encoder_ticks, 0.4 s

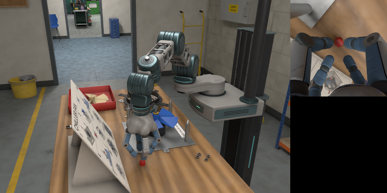R joints -7 -43 49 65 0 66 -40, 543 400 58, 0 -1 -100, 0 100 -1, 36, tips 0 -28 158, 28 0 157, 0 27 157, -27 0 158. Torso joints 597. Base. Camera 723 1159 597, -23 -90 -38, -97 25 -1
1973,1554,2605,2790,2049,2801,1594,36,0,-28,158,28,0,157,0,27,157,-27,0,158,597,0,0,2048

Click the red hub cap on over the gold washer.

1976,1549,2606,2797,2050,2790,1595,36,0,-28,158,28,0,157,0,28,158,-27,0,158,597,0,0,2048
